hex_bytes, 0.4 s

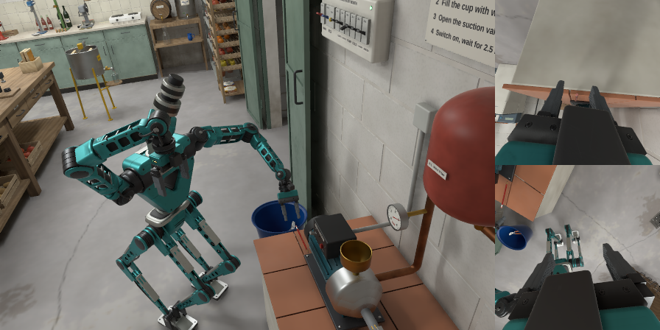R -297 629 938, 0 100 0, -56 0 -83, 94. L 98 1135 1321, 11 72 -69, 99 -5 10, 50. Camera 1744, -5 53 85, 99 10 0

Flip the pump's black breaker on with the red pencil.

8008008008008008000005798358857C569F6FE76E
